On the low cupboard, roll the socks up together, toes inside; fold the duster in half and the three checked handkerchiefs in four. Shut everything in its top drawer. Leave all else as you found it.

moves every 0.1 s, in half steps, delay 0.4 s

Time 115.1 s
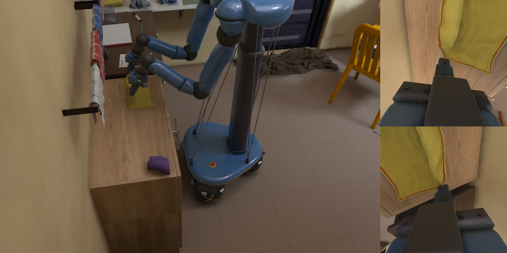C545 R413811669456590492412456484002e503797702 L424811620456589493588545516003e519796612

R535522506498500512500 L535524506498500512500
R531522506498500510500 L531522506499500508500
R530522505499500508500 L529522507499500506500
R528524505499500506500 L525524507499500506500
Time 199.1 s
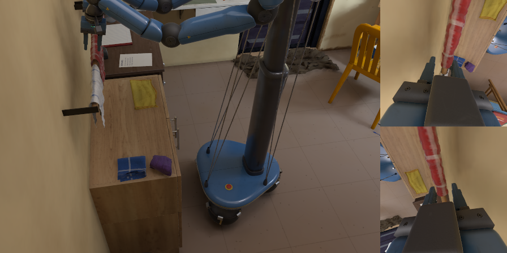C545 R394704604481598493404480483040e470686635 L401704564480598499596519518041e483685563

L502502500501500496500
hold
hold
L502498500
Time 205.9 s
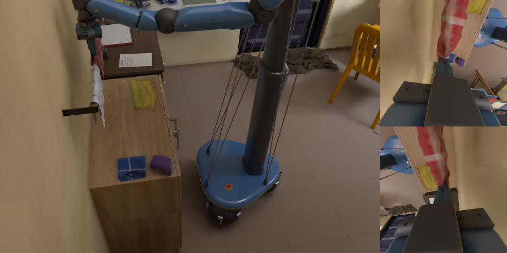C545 R394710604500600500402500482002e466670634 L402710564500600500598500518002e479670563

hold
hold
hold
hold
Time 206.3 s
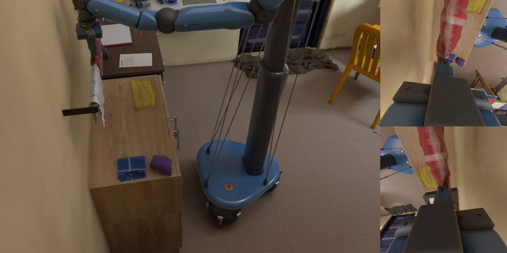C545 R394710604500600500402500482002e466670634 L402710564500600500598500518002e479670563

hold
R502498500 L502498500
hold
hold
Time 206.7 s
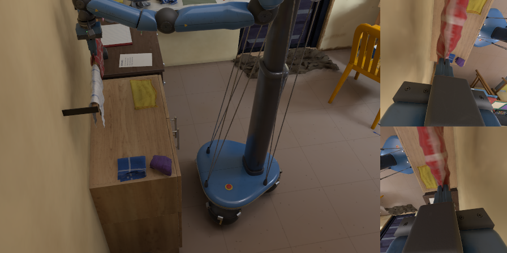C545 R394710604500600500402500482002e466670634 L402710564500600500598500518002e479670563

hold
hold
R498490498495500513492 L498490502499500514492
R496482497491500525500 L496482501499500528500
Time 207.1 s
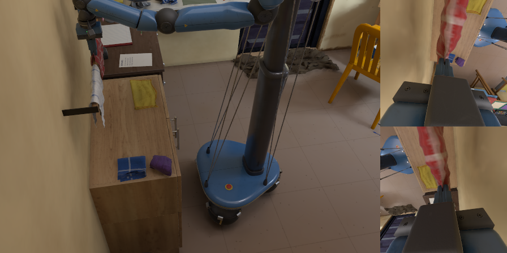C545 R394710604500600500402500482002e466670634 L402710564500600500598500518002e479671563

R496478497488500530500 L496478501500500535500
R498474498488500532500 L496474501500500535500
R502468500490500531500 L500468500498500532500
R504458501490500529500 L504460501498500530500
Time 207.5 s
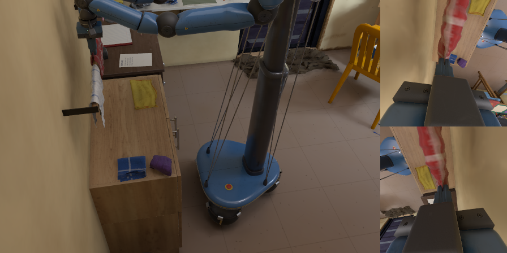C545 R394709604494600498402493482002e467674634 L401708564493600500598507518002e480674563

R506454499493500527500 L508454501499500526500
R510454500493502525500 L510454502497498524500
R516450501493502525500 L515450505497498526500
R522446504493502527500 L521446506496498530500
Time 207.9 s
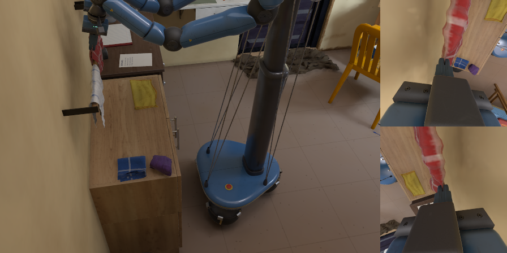C545 R393703604473596490406472483002e471690635 L401703564471596499594529518002e485691563

R528448505492502529500 L528448505496498530500
R533456506493502527500 L533456506497498528500
R541472508496502524500 L542472506497498526500
R550488505496500524500 L550488505497500526500
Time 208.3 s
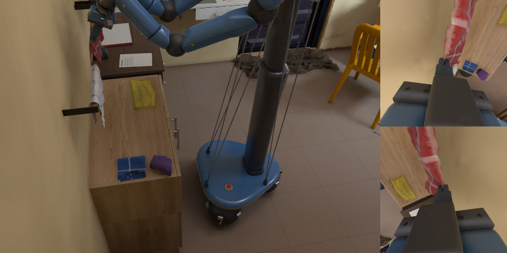C545 R396691604452586485414450487002e475697635 L403691565449586497584550518002e488697564

R560498503494502523500 L560498505497498526500
R569500503491502525500 L567500503497498526500
R565504500492502521500 L563504500498498522500
R554512496493502513500 L556510496499498518500
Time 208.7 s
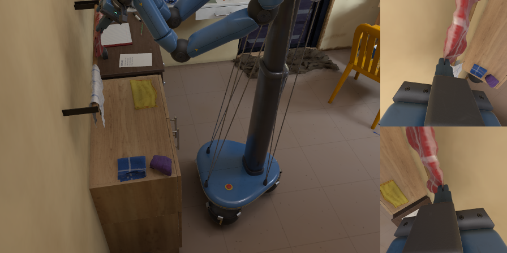C545 R404683606435574481426433491002e480706635 L412683566432573494571568517002e493706566

R543530488497500504500 L545530488499500508500
R536552480501500496500 L534552480498500500500
R532572473501500492500 L527572475497500493500
R528584473501500492500 L526584472498500491500
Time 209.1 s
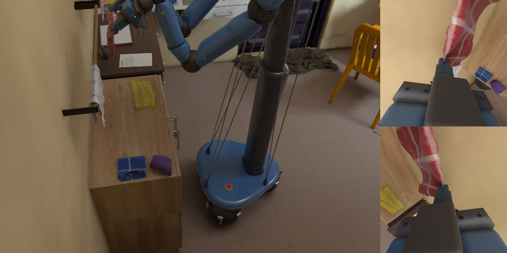C545 R418684606424561478438421496002e491719635 L425684566420559492557580517002e504720568

R523588474501498492500 L522588472497500493500
R517582477501498492500 L519584475497498493500
R512578480504500491500 L512578480498498491500
R507576483504500491500 L507574483500500490500
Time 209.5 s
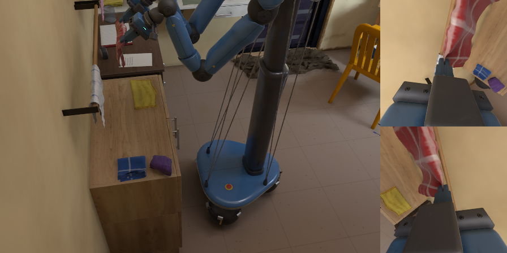C545 R426696601425563478436423496002e502728636 L433696562420560491558580515002e516730565

R503572484504500489500 L503572484500500488500
R503570486504498489500 L503570484499500485500
R504560491509498485500 L504560489500500480500
R505546495514500480500 L505548493501500474500
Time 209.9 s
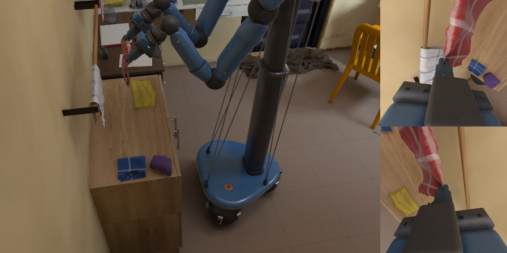C545 R430713597429567479432427494002e512735639 L436713557423563489562577515002e530739562

R505536497514500478500 L505538493502500470500
R504536499514500478500 L505536495502500470500
R504524499511500484500 L505524497500500480500
hold
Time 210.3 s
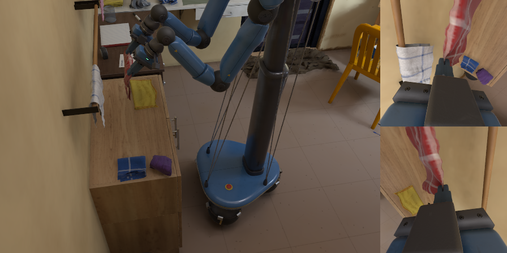C545 R430728594436575482426434491002e515737641 L437728554432572490571569515002e535741561

L502500500500500498500
hold
hold
hold
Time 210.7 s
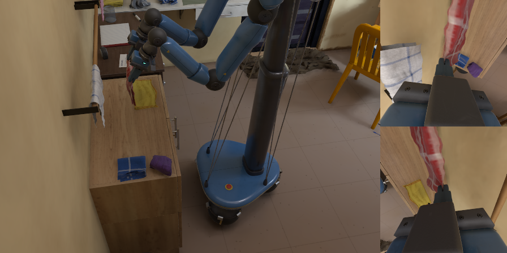C545 R431736593448585491416447484002e512734638 L438736552448585490583553515002e529739560

R498500500
R496502499 L498500500
hold
L500500500
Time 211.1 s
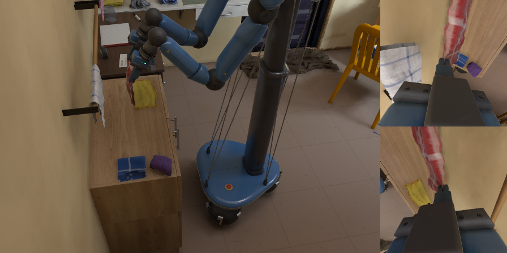C545 R431735593448585491417447484002e512734638 L439736553448585490583553515002e529739560

hold
hold
hold
R500506500 L500506500
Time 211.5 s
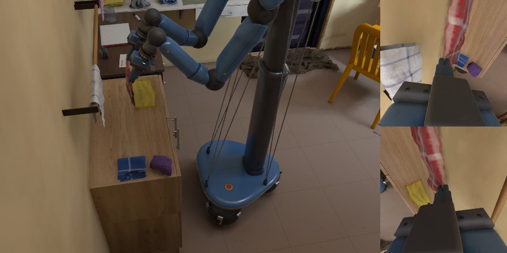C545 R431736593448585491416447484002e511734638 L438736552448585490583553515002e529739560

R500516500e502516502 L500516500e502516500
R500528500e500530500 L500528500e500530500
R500536500e500540500 L500536500e500540500
R500544500e502542502 L500544500e502542500
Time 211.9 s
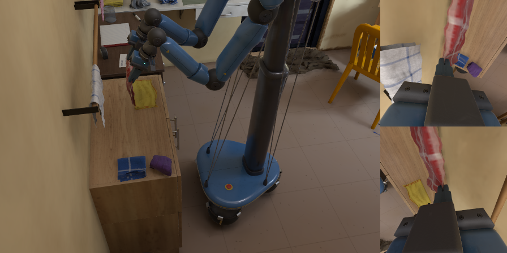C545 R431736593448585491417447484002e511734638 L438736552448585490583553515002e529739560

R500550500e504544503 L500550500e506544501
R502548500e504544503 L502548500e506544501
R502542500e502542502 L502542500e502542500
R502538500e500540500 L500538500e500540500
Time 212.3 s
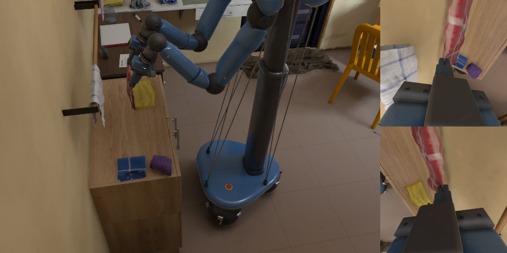C545 R431743593448585490417447484002e512740638 L438743552448585490583553515002e529744560

R500536502e500540500 L500536500e498538500
R500538502e500540500 L500538500e500540500
R500538500e500540500 L500536502e500540500
R500538500e500540500 L500538502e500540500
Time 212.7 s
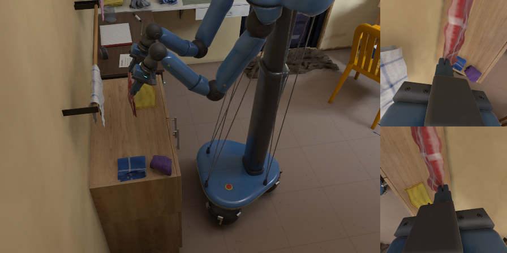C545 R431753593448585491417447484002e512749639 L438754552448585490583553515002e530754560

R500540500e500540500 L500540500e500540500
R502538500e500540500 L502538500e500540500
R502538500e500540500 L502536500e500540500
R500538500e500540500 L500538500e500540500
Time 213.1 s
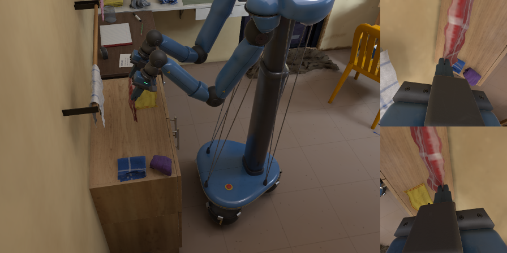C545 R431762593448585491417447484002e512758639 L438762553448585490583553515002e530762560

R500540500e500540500 L500540500e500540500
R500540500e500540500 L500540500e500540500
R500540500e500540500 L500540500e500540500
R500538500e500540500 L500538500e500540500
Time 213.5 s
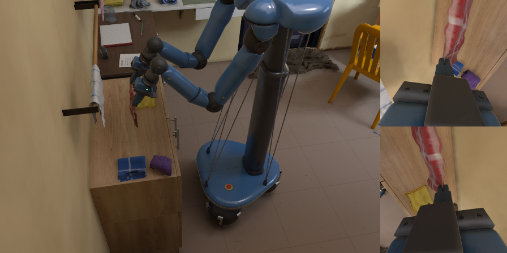C545 R431771593448585491417447484002e512767639 L438771553448585490583553515002e530771560

R502536500e500540500 L502536500e500540500
R502530500e496538497 L502530500e496538499
R500518500e495528495 L500520500e492530499
R500508500
